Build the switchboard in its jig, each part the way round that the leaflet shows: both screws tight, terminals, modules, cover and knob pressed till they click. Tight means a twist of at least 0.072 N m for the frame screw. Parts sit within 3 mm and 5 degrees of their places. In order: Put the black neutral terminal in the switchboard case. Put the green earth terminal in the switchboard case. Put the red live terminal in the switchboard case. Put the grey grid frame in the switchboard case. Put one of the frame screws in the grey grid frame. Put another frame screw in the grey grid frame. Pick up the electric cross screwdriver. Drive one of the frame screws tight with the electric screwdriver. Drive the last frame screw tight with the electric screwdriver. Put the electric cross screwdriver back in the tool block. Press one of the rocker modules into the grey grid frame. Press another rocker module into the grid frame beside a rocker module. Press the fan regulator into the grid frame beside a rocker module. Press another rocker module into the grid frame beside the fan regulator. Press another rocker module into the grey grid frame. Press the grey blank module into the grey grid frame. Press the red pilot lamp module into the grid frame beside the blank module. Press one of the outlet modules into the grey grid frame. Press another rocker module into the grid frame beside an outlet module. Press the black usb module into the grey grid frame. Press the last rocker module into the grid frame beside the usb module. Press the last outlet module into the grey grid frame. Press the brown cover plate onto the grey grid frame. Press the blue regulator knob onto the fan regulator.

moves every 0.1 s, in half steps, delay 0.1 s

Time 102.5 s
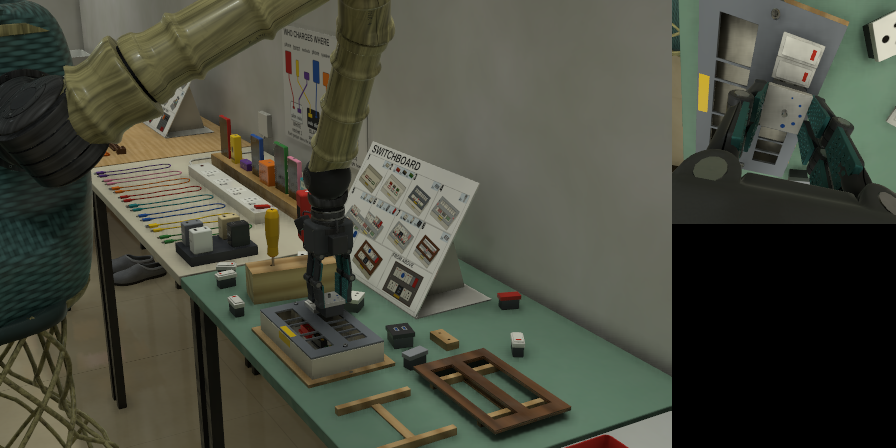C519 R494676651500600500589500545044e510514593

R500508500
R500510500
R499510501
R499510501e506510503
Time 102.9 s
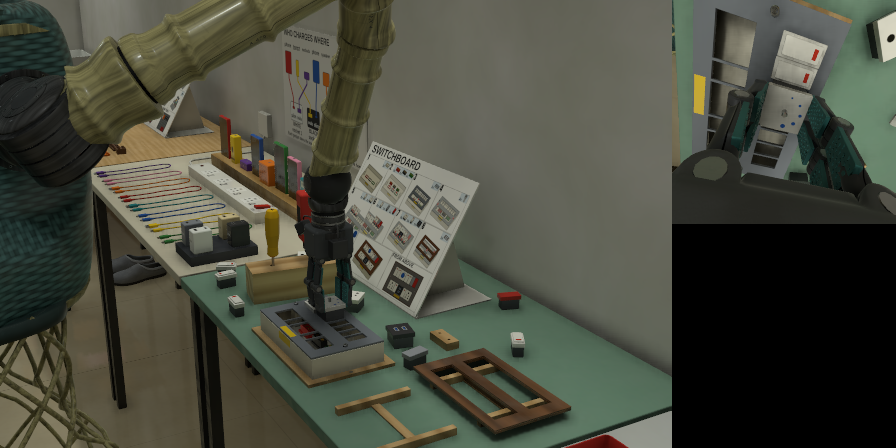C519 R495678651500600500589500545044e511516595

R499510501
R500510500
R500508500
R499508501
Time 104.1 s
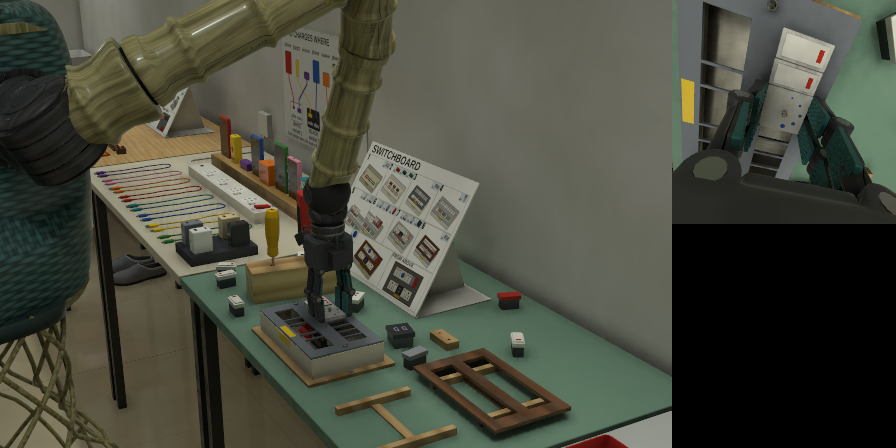C519 R494683651500600500589500545044e512519598

R500500500
hold
hold
hold
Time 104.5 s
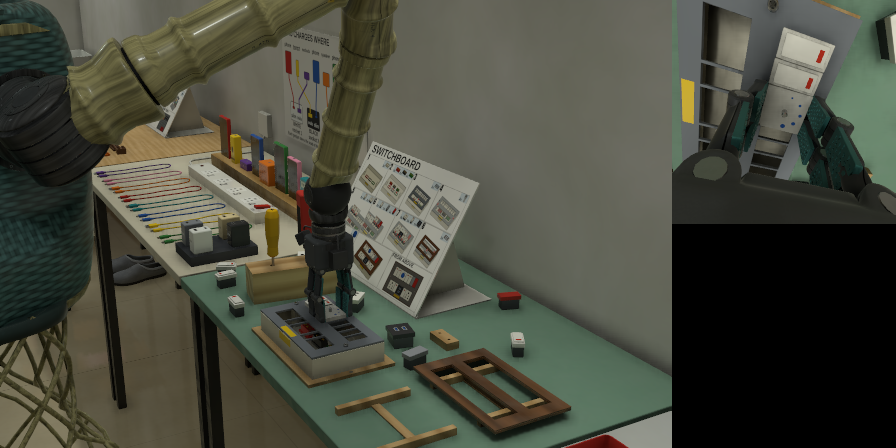C519 R495683651500600500589500545044e511519598

hold
hold
hold
R499502501500500500510
R499502501500500500508
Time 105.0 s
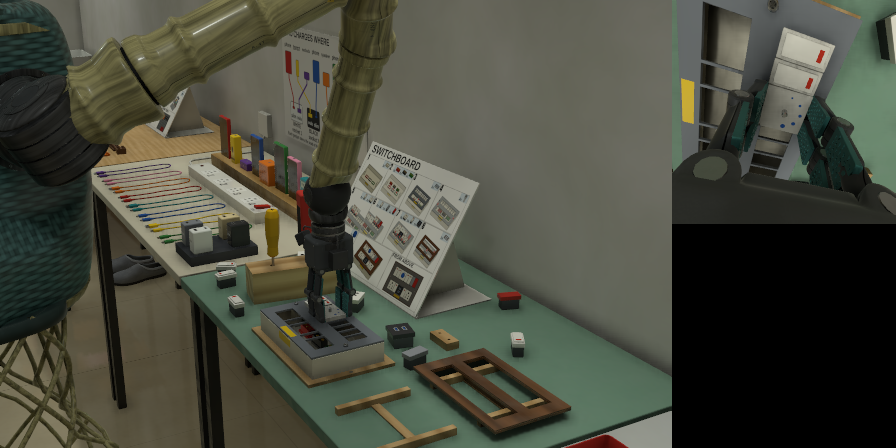C519 R495683651500600500589499545046e511519598

hold
hold
R500488500
R501472499500504500500
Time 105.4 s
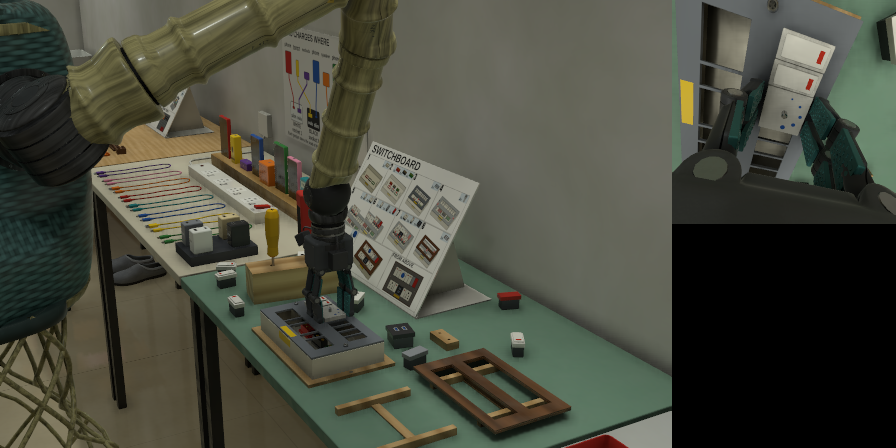C519 R495682651500600500589500545052e511518598

R520462495500516500504
R550460488500532500500e504482438
R584464483500554500504e510492424
R611476477499574501500
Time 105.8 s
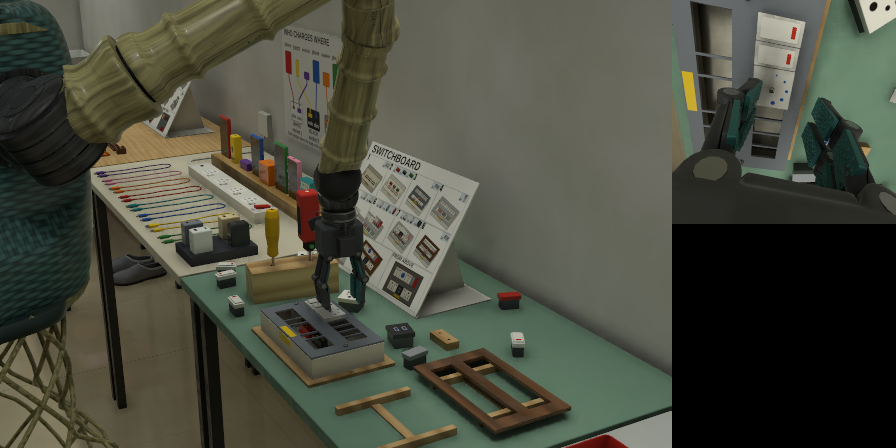C519 R505674649500600500598499522058e512514586

R621488476499586501500
R616494477500590500500e511512459
R612496478501590499500e509514472
R609500478499590499500e507514485
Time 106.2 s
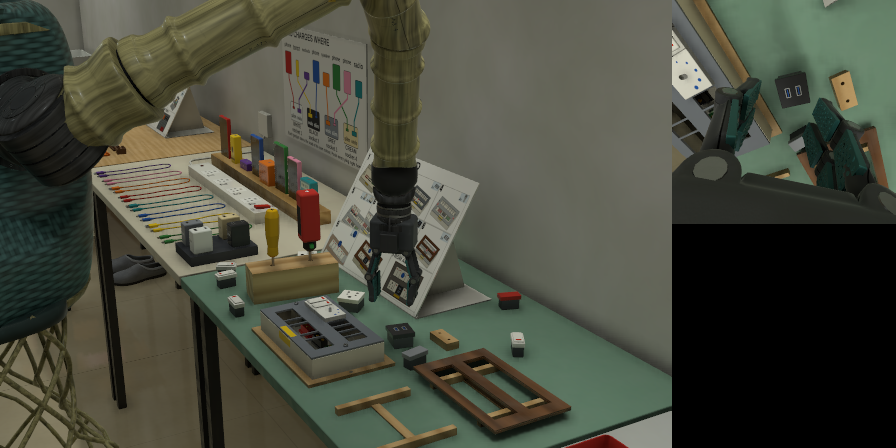C519 R530672644499600500590501457058e514516576

R611502477499592499500e507516496
R611506477499592499500e508518500
R614508477500590497500
R618512475500588497500
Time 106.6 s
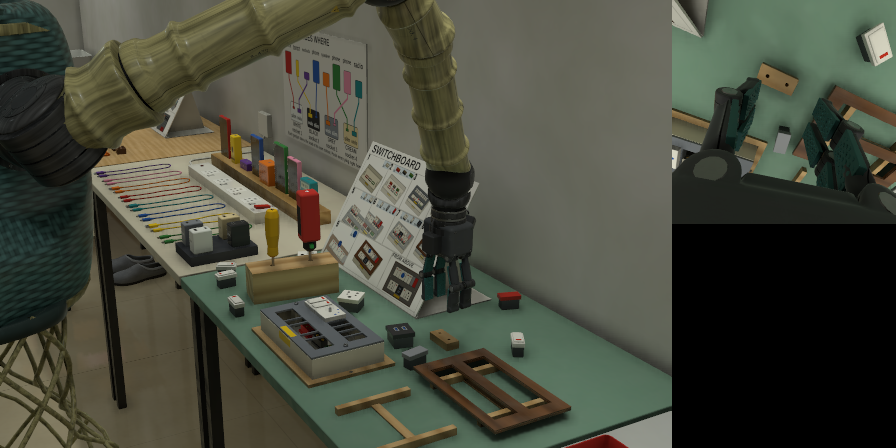C519 R555673638499600500541500409058e516521575

R612518478500578500500
R597526482500562500500e520548512
R567534486500542497500e517544512
R533536494500522497500
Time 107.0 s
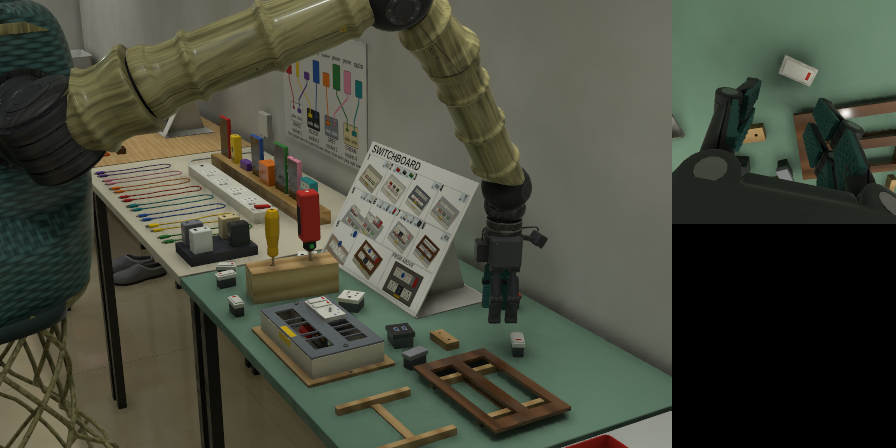C519 R576679634499600500494500400058e520531577

R507528499500510497500
hold
R497502503
hold
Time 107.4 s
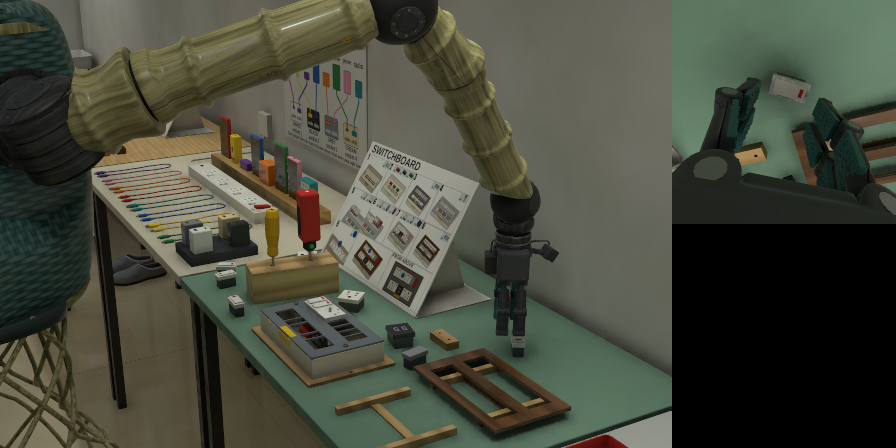C519 R577683634500600500489500401058e521534579

hold
R501518499
R503534497500498500500
R503534497
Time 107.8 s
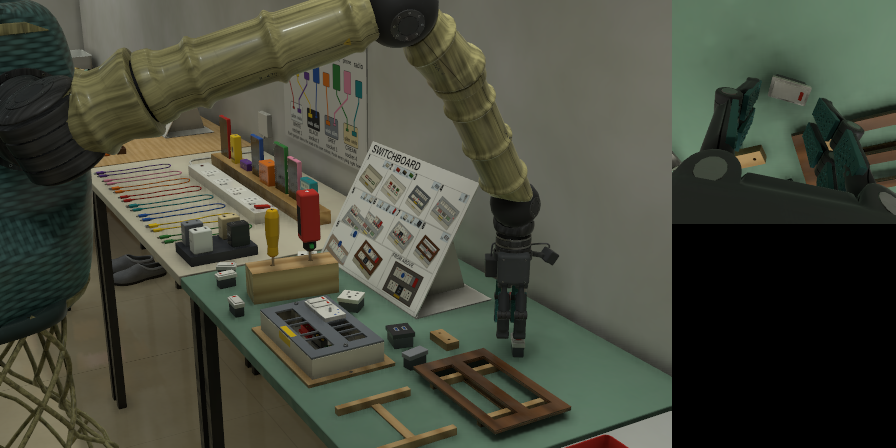C519 R577687633500600500490500400058e522537580

R501522499499498499476
R499510501
R497502503500500500500
hold
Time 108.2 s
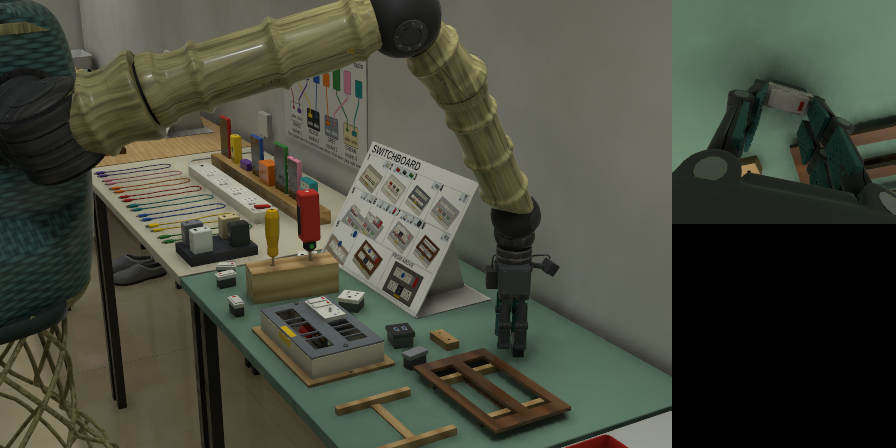C519 R578690633500600500491500400044e522539582

hold
hold
R499480499500498500500
R494458500500490500500
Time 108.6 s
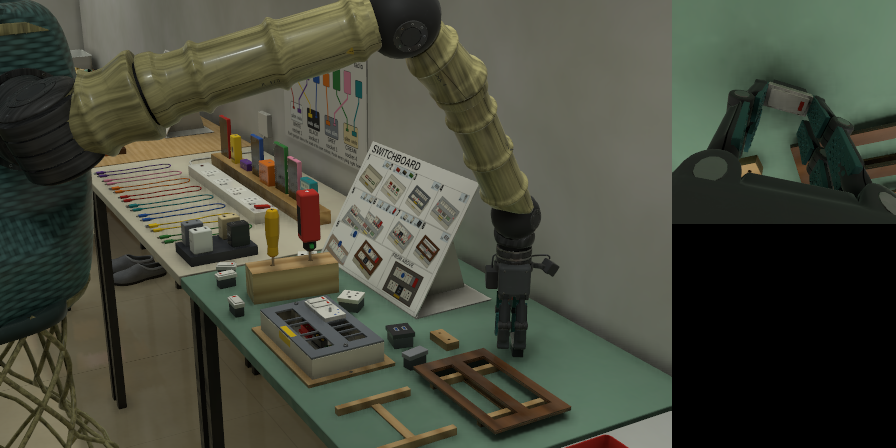C519 R578689633500600500491500400044e522538581

R477430502500472500500e487450466
R456416503500452500500e480436456
R423418507500432500500e475430454
R398434509499418501500e474436456
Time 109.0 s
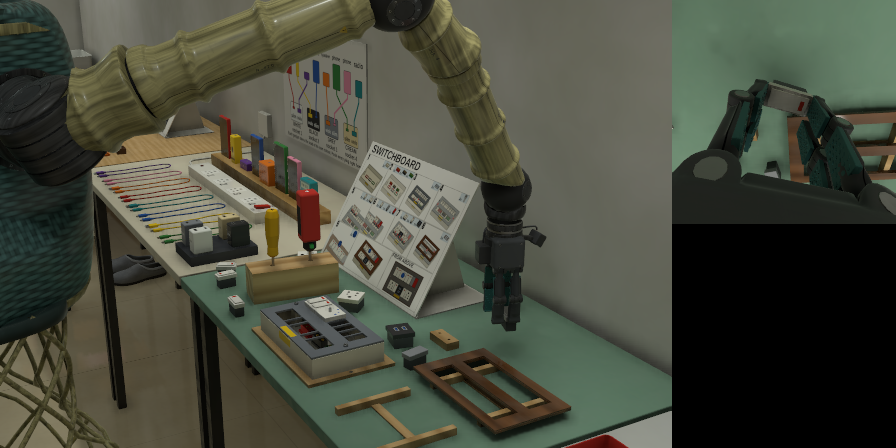C519 R568673634500600500525500403044e518525572

R387454512499412501500e477448461
R384468512499410501500e482464467
R385480510499410501500e486474474
R387488509499408501500e489480483
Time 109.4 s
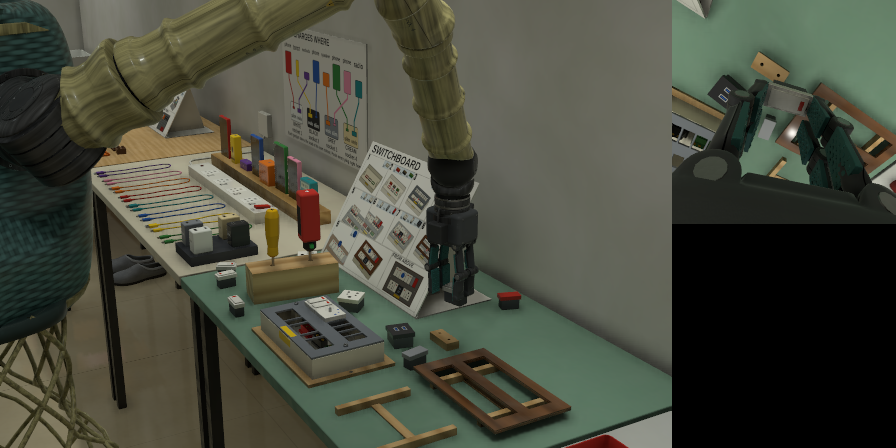C519 R544665636501600500580500440044e513515566

R385492510499408501500e492484489
R381494512499410501500e493488496
R377500513499412501500e494488511
R377510510499418501500e495492527
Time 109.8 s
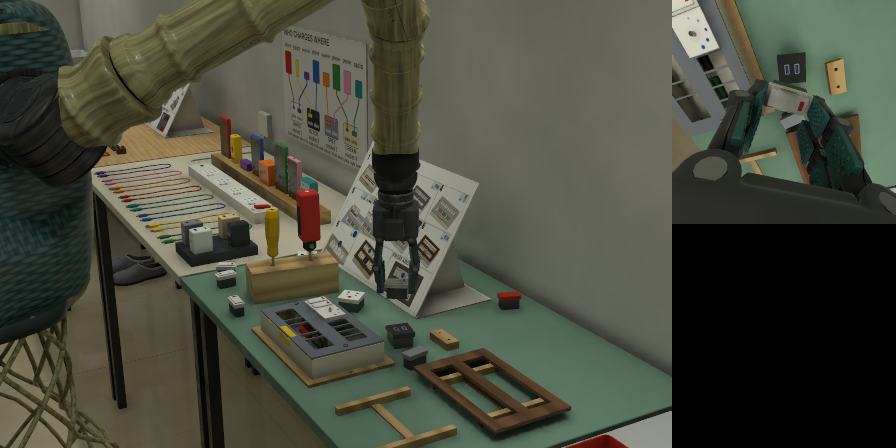C519 R519664639501600500600499504044e511511566

R392524509500432503500
R416534508500448503500
R452538505500468503500
R479538501501484501500
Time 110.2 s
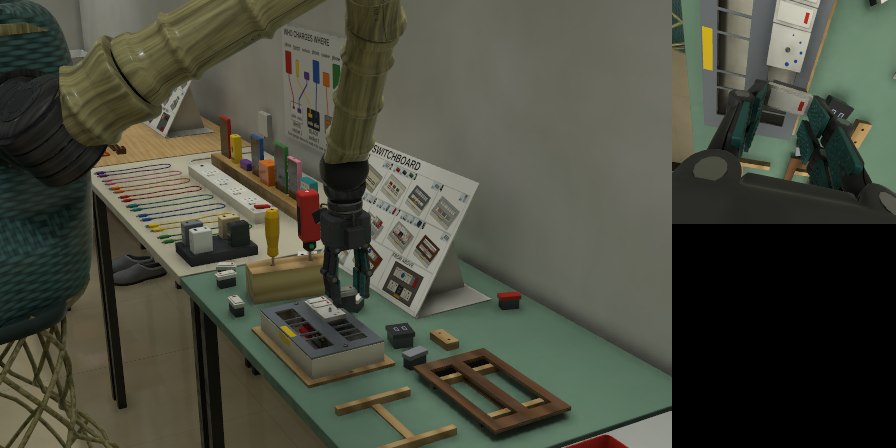C519 R501670640500600499590500543044e511512576

R494524500
R500506500500500500500
R500498500e503504494
hold
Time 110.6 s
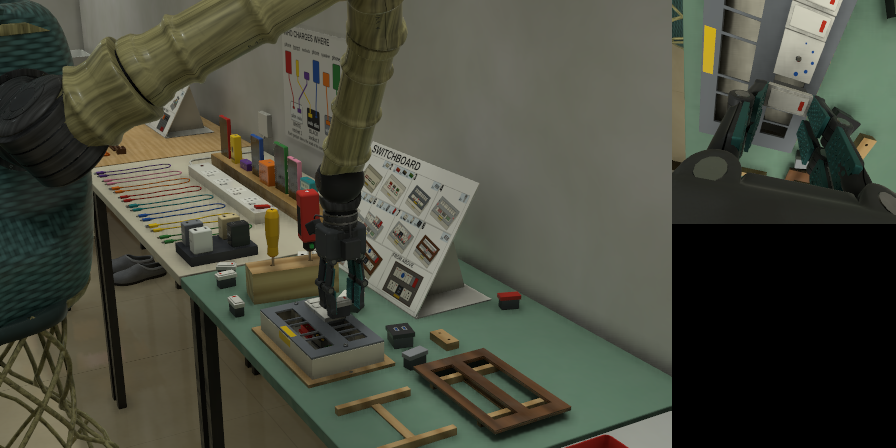C519 R500673640500600500589500545044e513514577

hold
hold
R500502503
R499506504
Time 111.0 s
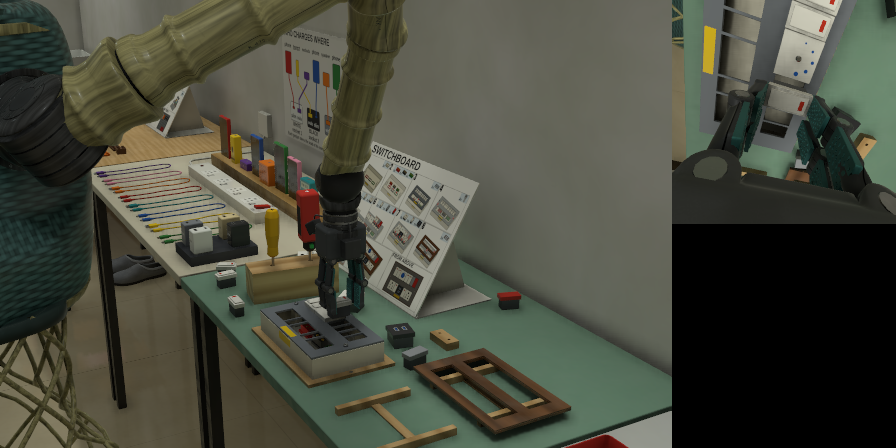C519 R500674640500600500589500545044e513514577

R499508504
R499510501
R500510500
R500510500
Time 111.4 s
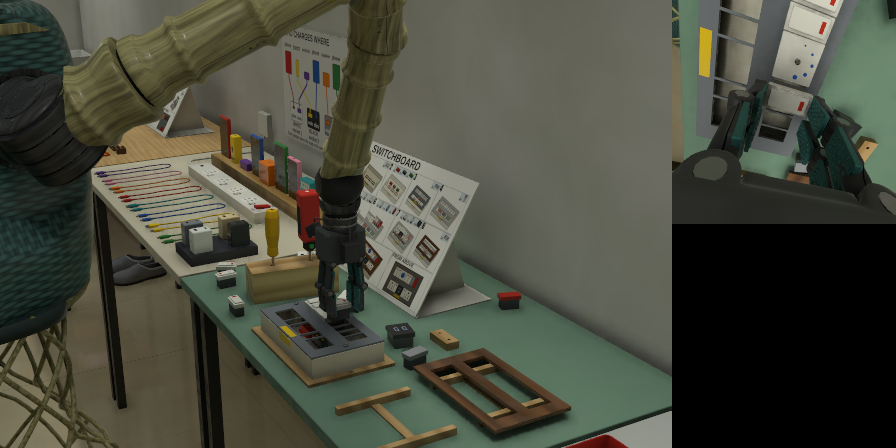C519 R500676641500600500589500545044e513516579

R499510501
R497510500
R499510499
R500510500
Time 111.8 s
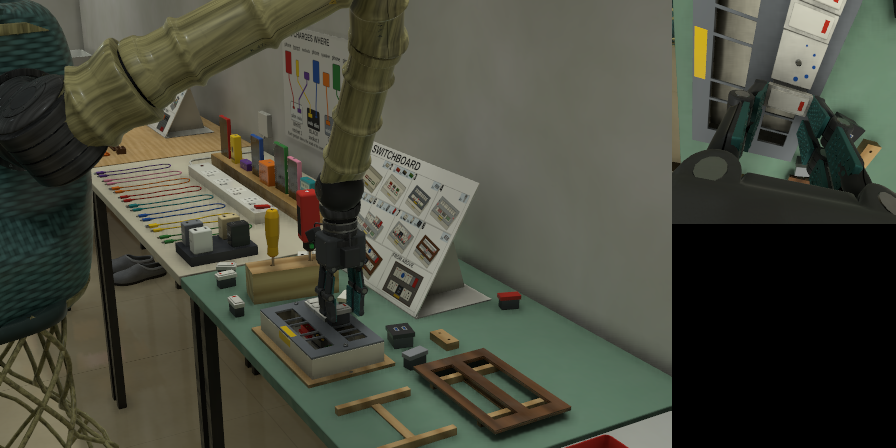C519 R500678641500600500589500545044e514517581

R500510500
R499510501
R499510501
R500512500
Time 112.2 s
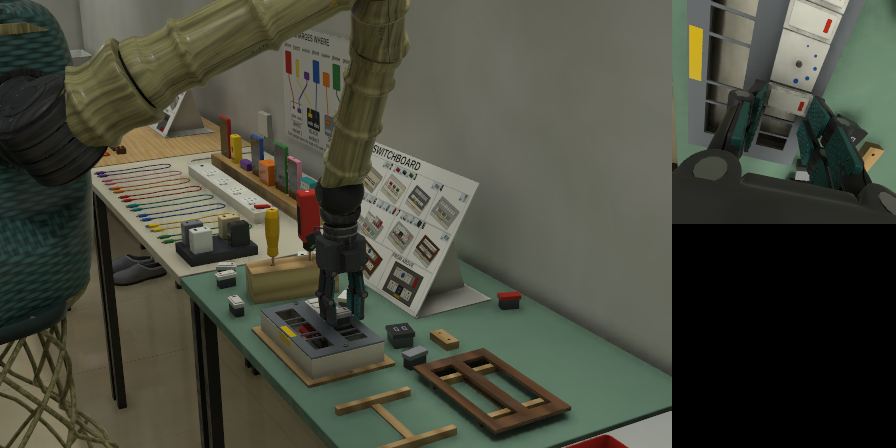C519 R500680641500600500589500545044e514518582

R500514500
R500514500
R499514501e507514502
R499516501e507516504
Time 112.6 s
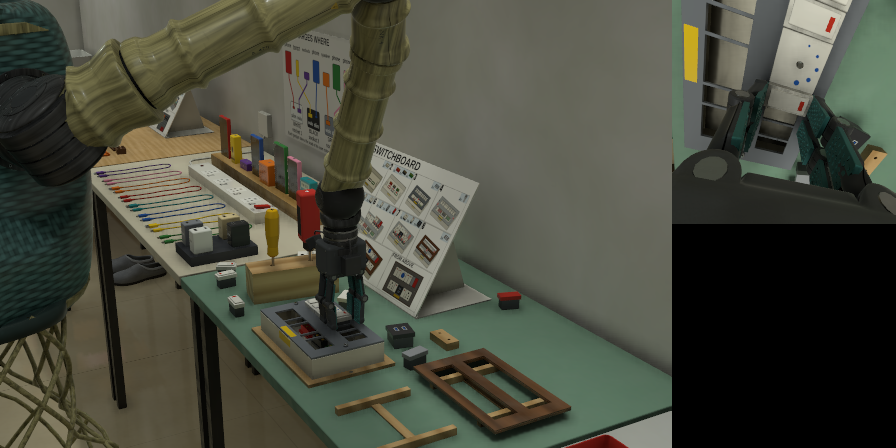C519 R500682641500600500589500545044e515520583

R500520500
R500518500
R500500500
hold
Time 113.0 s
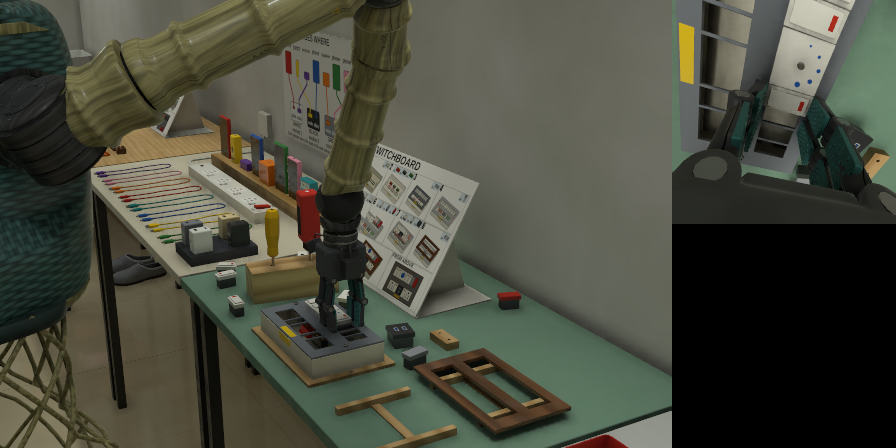C519 R500683641500600500589500545044e515521583

hold
hold
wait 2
R499500501500500500510
R499500501500500500508
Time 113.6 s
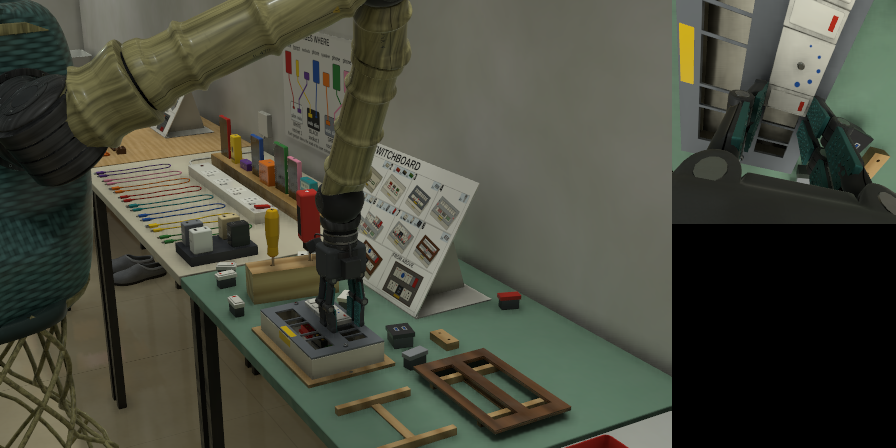C519 R500683641500600500589500545045e515521583

hold
R500500500
hold
R500488500500498500500
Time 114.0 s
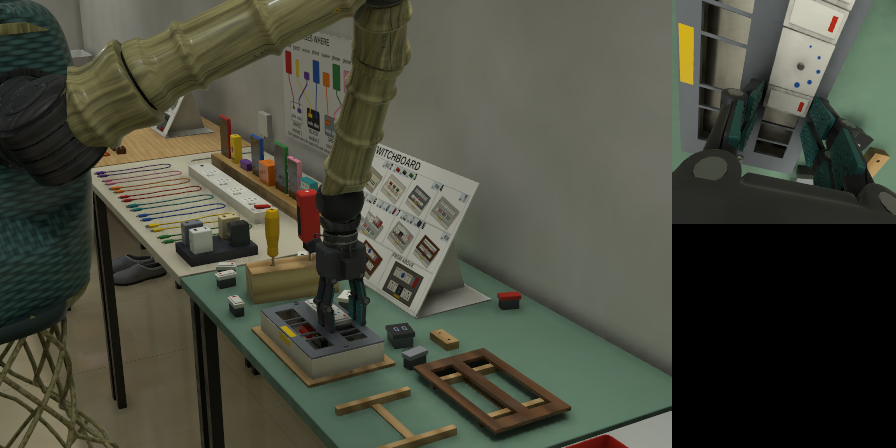C519 R500683641500600500589500545052e515521583

R499472501500496500503
R483458511499488499500
R460450527499474499503e481466510
R434456547500454500500
